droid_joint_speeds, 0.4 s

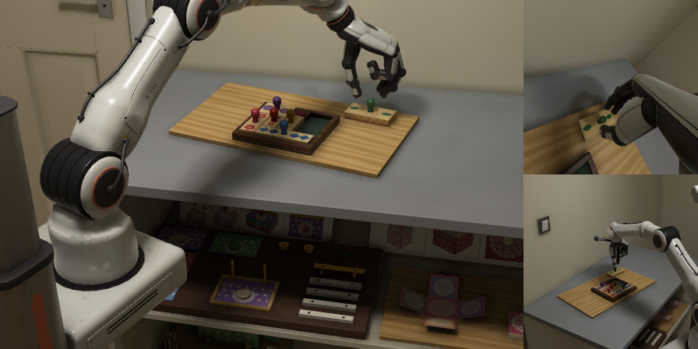R joints 4 46 60 -46 57 41, 855 -132 890, 0 0 -100, 71 -70 0, 39, tips 21 37 177, 34 96 178, 8 96 178, -14 57 94, -30 56 85. Torso joints 420. Camera -821 -986 1753, 71 49 -50, 56 -83 -3

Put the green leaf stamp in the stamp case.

[0.00, 0.02, 0.00, 0.00, -0.01, 0.02, 0.72, 0.000, 0.006, 0.000, 0.000, -0.003, 0.000, 0.000, -0.003, 0.000, 0.000, 0.000, 0.000, 0.000, 0.000, 0.000, 0.000]
